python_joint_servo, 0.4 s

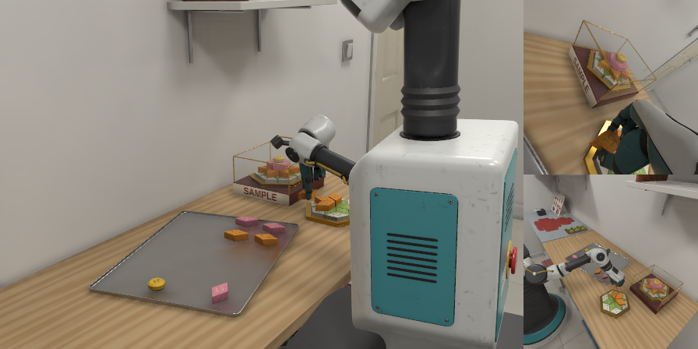R joints 28 53 71 22 -76 45, 463 -687 73, -1 0 -100, 50 -87 0, 16, tips 15 24 124, 15 67 125, 6 44 67, -10 41 60, -21 40 54. Torso joints 315. Base. Camera -117 653 610, 45 -84 -32, -88 -47 -2
arm.servo_j([0.490, 0.932, 1.245, 0.388, -1.334, 0.781])
arm.gripper.move(0.016)
arm.move_thumb(0.015, 0.024, 0.124)
arm.move_index(0.015, 0.067, 0.125)
arm.move_middle(0.006, 0.044, 0.067)
arm.move_ring(-0.010, 0.041, 0.060)
arm.move_little(-0.021, 0.040, 0.054)
torso.move(0.315)
base.move(0.000, 0.000, 0.000)

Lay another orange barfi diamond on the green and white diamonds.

arm.servo_j([0.239, 1.163, 1.216, 0.621, -1.183, 0.908])
arm.gripper.move(0.002)
arm.move_thumb(0.015, 0.031, 0.123)
arm.move_index(0.015, 0.061, 0.124)
